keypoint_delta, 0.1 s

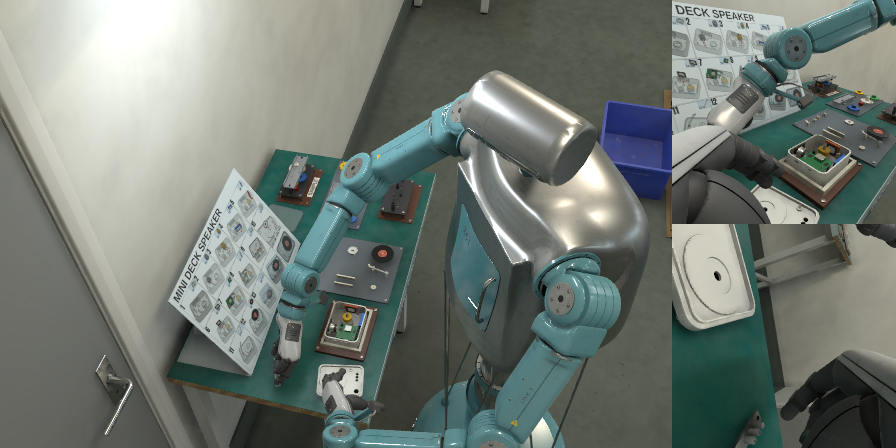R -230 1530 916, -50 87 -7, 14 0 -99, 42, tips 15 8 124, 15 86 125, 6 43 74. L -33 1440 795, 52 67 53, 71 0 -70, 96, tips 15 12 123, 21 -106 124, 4 -106 125. Base. Camera 2367, -4 75 66, 100 6 0

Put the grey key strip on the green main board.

R500512500499500504501500495t500500500i500499501m500500500 B500500500
